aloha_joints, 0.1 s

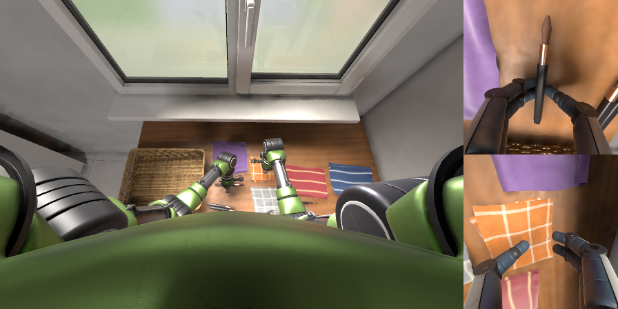R joints -7 -9 91 2 -102 7, 405 -181 85, 34 0 -94, 94 1 34, 36, tips 0 -27 145, 12 26 146, -12 26 147. L joints -36 0 68 22 -102 34, 288 22 18, 0 0 -100, -100 0 0, 12, tips 0 14 146, 12 -15 147, -12 -15 147. Torso joints 786. Base. Head 0 69. Camera 88 -1 1016, 36 0 -93, 0 -100 0
[-0.620, -0.002, 1.194, 0.392, -1.774, 0.586, 0.09, 0.000, 0.014, 0.146, 0.012, -0.015, 0.147, -0.012, -0.015, 0.147, -0.128, -0.149, 1.586, 0.043, -1.783, 0.124, 0.29, 0.000, -0.027, 0.145, 0.012, 0.026, 0.146, -0.012, 0.026, 0.147, 0.786, 0.000, 0.000, 0.000, -0.001, 1.200]

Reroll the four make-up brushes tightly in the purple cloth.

[-0.620, -0.002, 1.193, 0.392, -1.774, 0.586, 0.00, 0.000, -0.002, 0.138, 0.012, -0.003, 0.141, -0.012, -0.003, 0.142, -0.128, -0.149, 1.586, 0.043, -1.783, 0.124, 0.29, 0.000, -0.027, 0.145, 0.012, 0.026, 0.146, -0.012, 0.026, 0.147, 0.786, 0.000, 0.000, 0.000, -0.001, 1.199]
